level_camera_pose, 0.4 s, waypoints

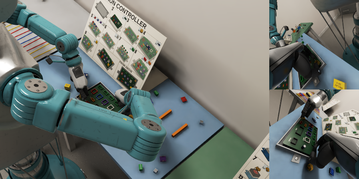R -36 1094 778, -2 100 3, -42 -3 91, 5, tips 17 32 106, 18 61 108, 6 44 71. L -207 1084 840, 1 100 -2, -51 2 86, 11, tips 17 -28 106, 18 -66 108, 6 -44 74. Base. Camera 1917, 1 78 63, 100 -1 0
R491774444498600503458497591005t500500500i500500500m500500500 L448771460501600498449502586011t500500500i500500500m500500500 B500500500

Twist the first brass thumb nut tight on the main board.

R491773444498600503458497591014t500495500i499506500m500500504 Lm499500500
